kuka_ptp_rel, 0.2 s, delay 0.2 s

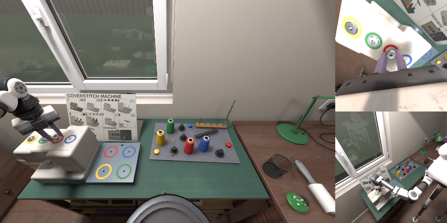R joints -97 99 82 82 82 100 146, 564 475 245, 0 0 -100, 74 -67 0, 25. Torso joints 621. Base. Head 0 42. Camera 254 0 659, 74 0 -67, 0 -100 0

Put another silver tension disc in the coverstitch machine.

PTP_REL {A1 -0.06, A2 -0.22, A3 0.19, A4 0.13, A5 0.18, A6 -0.23, A7 -0.02}
GRIP(19.5)
